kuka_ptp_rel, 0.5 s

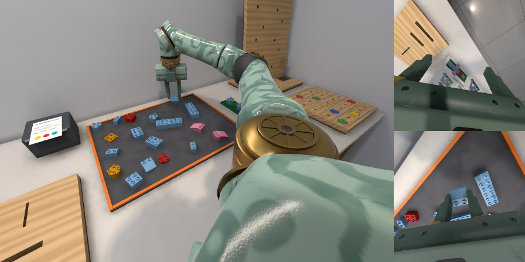R joints 108 87 -75 76 -138 126 14, 474 -635 76, 0 -2 -100, -93 -36 0, 31. L joints 151 29 -100 98 164 -116 106, 511 110 236, 1 0 -100, 0 100 0, 110. Torso joints 111. Base. Head -73 39. Camera 207 -82 388, 23 -74 -64, -96 -29 0

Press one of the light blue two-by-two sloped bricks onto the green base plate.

R: PTP_REL {A1 4.68, A2 12.09, A3 -4.13, A4 10.72, A5 1.07, A6 1.57, A7 28.55}
R: GRIP(1.4)
